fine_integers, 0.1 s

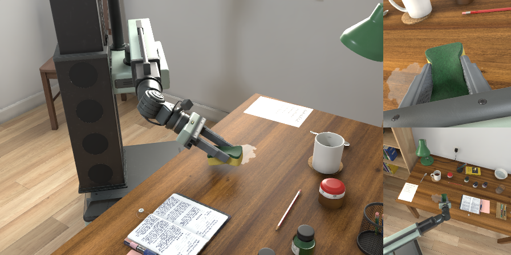R 247 -717 54, 78 -37 -51, -42 -91 0, 44. Camera 5 -1706 757, 12 85 -52, 99 -16 -3
24749,-71688,5428,24933,-5553,14245,4372

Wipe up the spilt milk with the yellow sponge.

20015,-70752,5513,24486,-6358,13990,4143
